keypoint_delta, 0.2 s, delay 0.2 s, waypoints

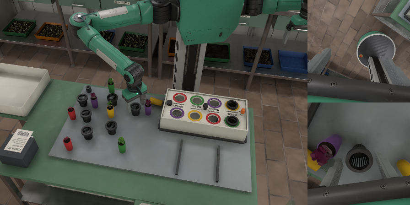R -80 1042 961, 0 100 1, -80 1 -61, 68. L 664 772 1131, 0 100 0, -99 0 -17, 110. Base. Camera 1110, 1 73 69, 100 -1 0

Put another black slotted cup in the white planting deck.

R500500500485500489514499511 L500500500 B500500500
